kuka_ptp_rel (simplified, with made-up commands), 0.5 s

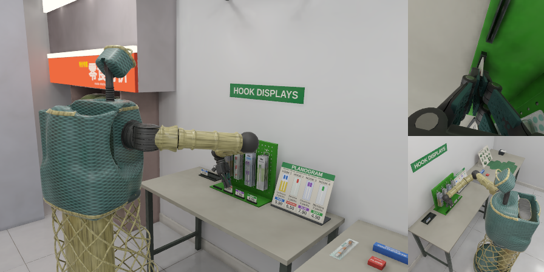R joints 85 52 73 102 73 94 -19, 697 -370 62, -11 -41 -90, 96 -30 1, 2. Torso joints 694. Base. Camera -1027 -1177 798, 85 49 -21, 50 -86 2

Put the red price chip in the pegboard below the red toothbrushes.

PTP_REL {A1 -0.49, A2 -0.31, A3 -0.41, A4 -0.63, A5 -0.13, A6 -0.63, A7 -0.67}
GRIP(0.0)
